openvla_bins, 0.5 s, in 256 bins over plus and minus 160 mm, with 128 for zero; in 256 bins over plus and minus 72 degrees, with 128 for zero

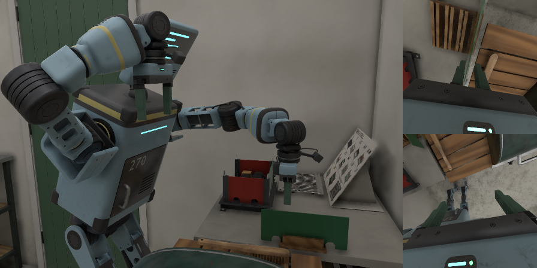R -117 -55 826, 2 98 18, -41 17 -90, 110. L 265 200 997, 2 98 18, -29 18 -94, 22. Base. Camera 532, -2 -98 -18

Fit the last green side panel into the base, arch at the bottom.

128 128 128 128 128 128 255 128 148 133 128 128 128 51 128 128 128
